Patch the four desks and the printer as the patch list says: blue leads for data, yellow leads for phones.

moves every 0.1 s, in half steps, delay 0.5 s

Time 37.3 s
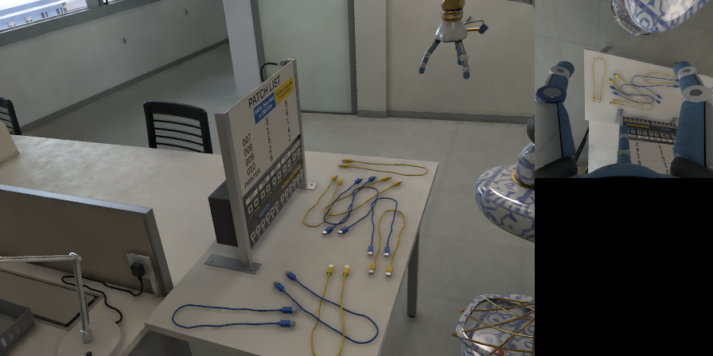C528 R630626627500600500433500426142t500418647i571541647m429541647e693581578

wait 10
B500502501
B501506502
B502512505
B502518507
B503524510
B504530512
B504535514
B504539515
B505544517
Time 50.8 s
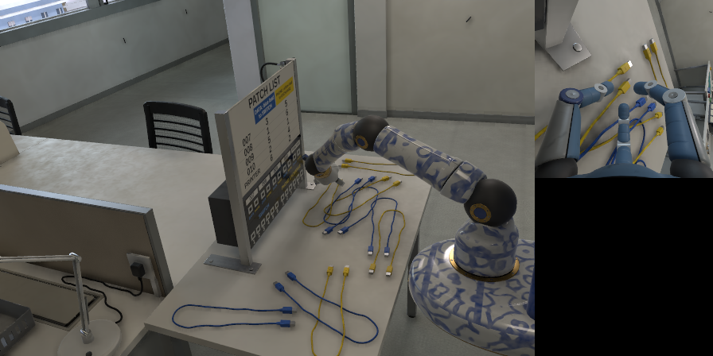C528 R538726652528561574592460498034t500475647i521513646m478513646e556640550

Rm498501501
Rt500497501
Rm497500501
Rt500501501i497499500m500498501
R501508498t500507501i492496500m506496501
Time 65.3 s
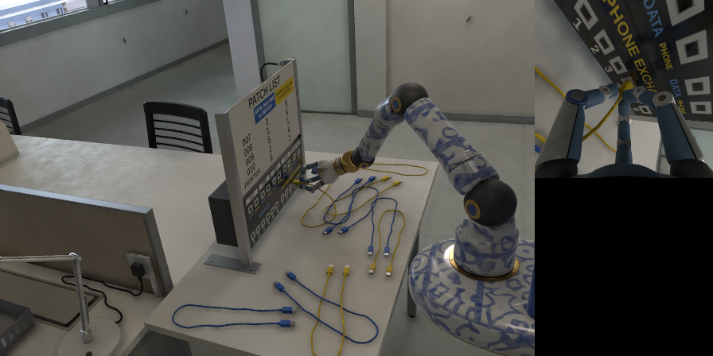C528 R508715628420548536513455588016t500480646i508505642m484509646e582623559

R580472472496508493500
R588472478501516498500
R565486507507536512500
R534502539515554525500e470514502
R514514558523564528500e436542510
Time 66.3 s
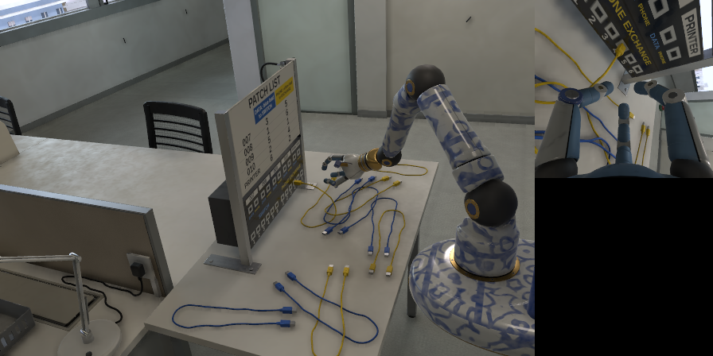C528 R531709626430543556537455581035t500475647i521513647m478513647e588611552

R496522547462548495500
R492534535459530498500e471526493
R491538531461518499500e492532514
R492540527468510501500e503534524
R493540517480504502500e507532525
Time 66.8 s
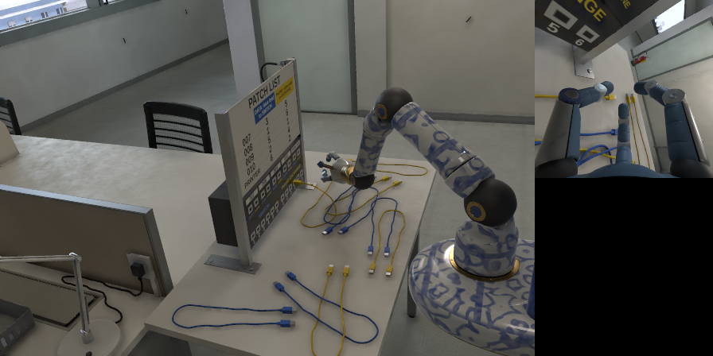C528 R535712647474528592579452537035t500475647i521513647m478512647e569623552

R498528508
R501512504
hold
hold
R519512533498500499500t500501500i499499500m501499500
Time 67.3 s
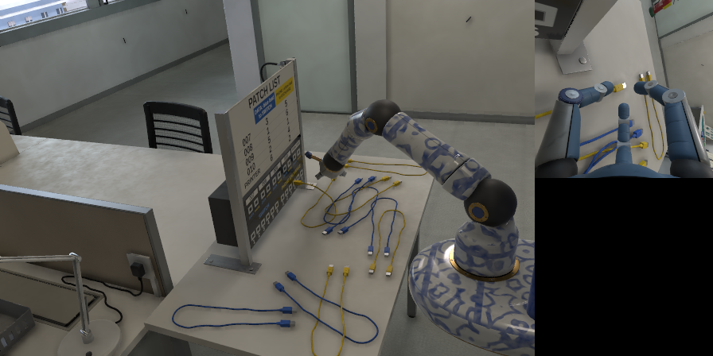C528 R535721657500558581587459529035t500475647i521513647m478512647e563631552

R536526561498502499500t500503499i496497499m504498499
R532534553t500507498i492495497m509495497
R517530526t500501500i500499500m501500500
R505522510i502501501m498501501
R501516504
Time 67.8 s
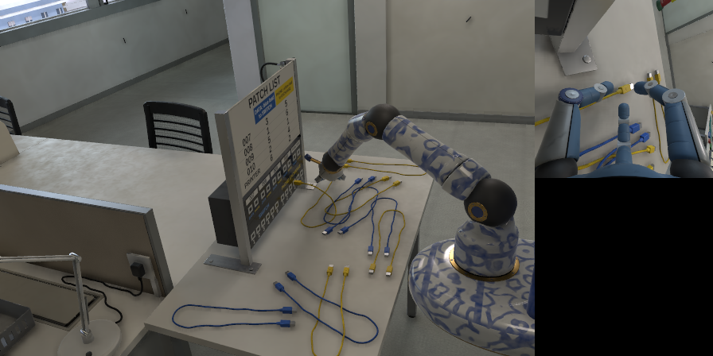C528 R535725658500561579587461530035t500475647i521513647m478512647e564634554

R500510500
Rt500498501
hold
Rt500497502m497500501
Rt500500501i497498500m501498500
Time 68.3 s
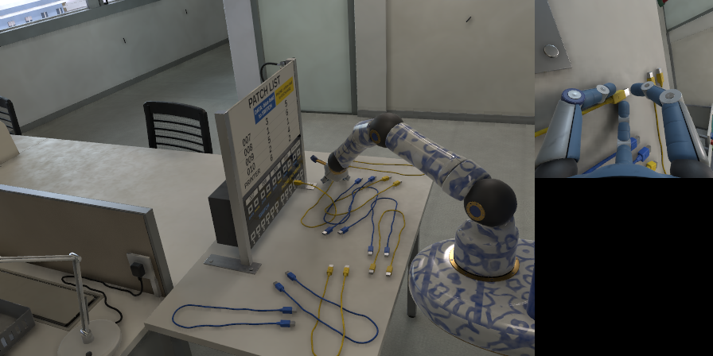C528 R540733668501562578587461529027t500478646i518510646m482511646e568644561

R502508499t500506501i492496500m506495500
R504510499i494497500m505496500
R504510499t500508497i488493494m511492495
Rt500514492i480488486m519487487
R502508499t500519488i475486481m526482480
R502506499t500517490i483490487m523481481
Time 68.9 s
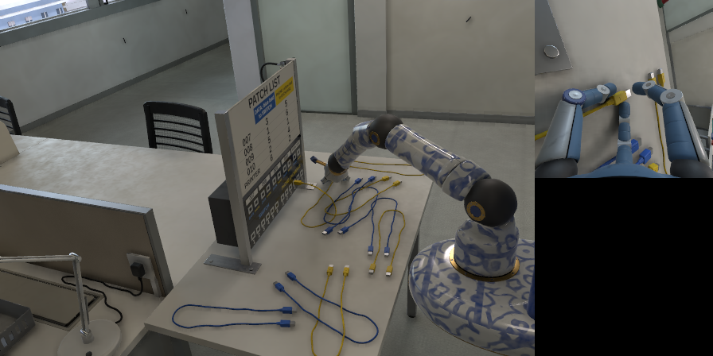C528 R540733668501562579587461529027t500480646i519511647m482512646e567645561

Rt500518490i485491490m524480481
Ri486493492
R500502500i487494493m523480481
R500494500
R502480501
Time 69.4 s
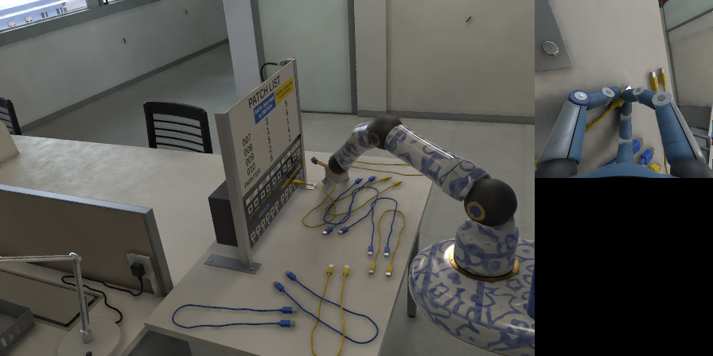C528 R541734668501561579587461529006t500487644i504502639m489510645e567645561

R502466499t500516491i491495494m520480482
R501458498t500512494i496499499m515483487
R500462500m515482487
R500478500
Ri496499498
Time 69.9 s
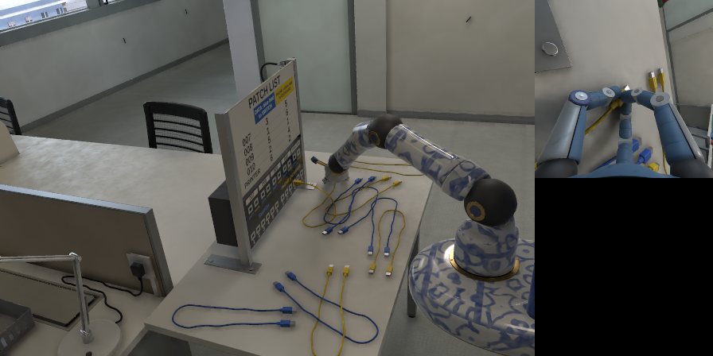C528 R541733668501562579587461529004t500487644i502501640m489510646e567644561

hold
hold
Rt500514493m515481487
hold
R500498500
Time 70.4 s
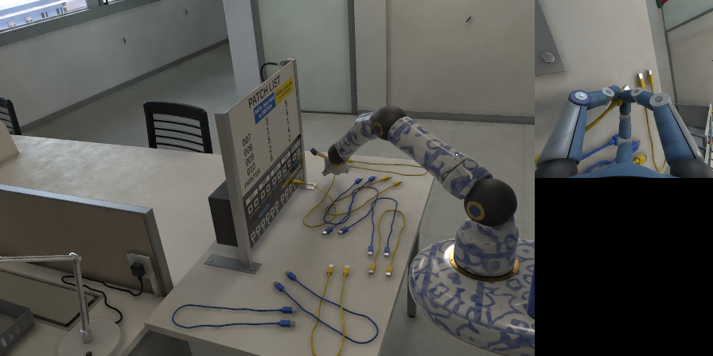C528 R541725668501562579587461529005t500486645i503502641m489509646e569638560

R499488498504500499500
R500474494511500499500t499514492i498499499m515481486
R499458481519496499500
R502448471527490500500
R501446456527478500500t499517490i496498497m517479483
